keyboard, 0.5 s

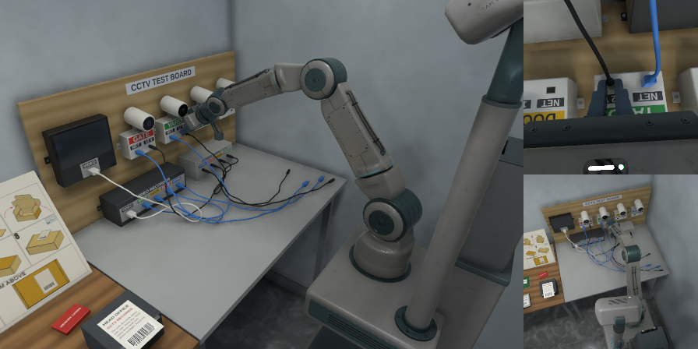R -257 508 1158, -63 65 43, -56 1 -83, 10. Base. Camera 717, 1 51 86, 100 -3 0

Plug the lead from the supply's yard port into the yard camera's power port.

> d7 f1 s5 k1 l1 z15
